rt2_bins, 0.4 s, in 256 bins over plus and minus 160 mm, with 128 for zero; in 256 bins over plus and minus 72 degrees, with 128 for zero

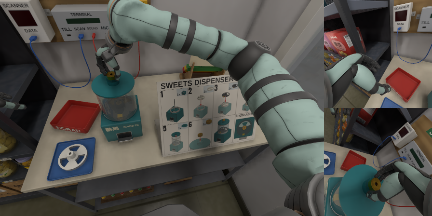R 547 -9 287, 0 -1 -100, 80 60 -1, 38, tips 13 14 104, 18 64 106, 3 64 105. L 497 241 286, 40 -41 -82, -70 -71 0, 46, tips 13 -10 105, 18 -68 105, 3 -69 105. Base. Head -19 42. Camera 136 -27 570, 61 -24 -75, -32 -95 4

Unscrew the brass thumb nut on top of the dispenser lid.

0 129 128 127 128 128 55 136 128 128 128 128 128 128 128 128 128 128 128 128 128 128 128 108 128 128 128 128 128 128 128 128 128 128 128 128 128 128
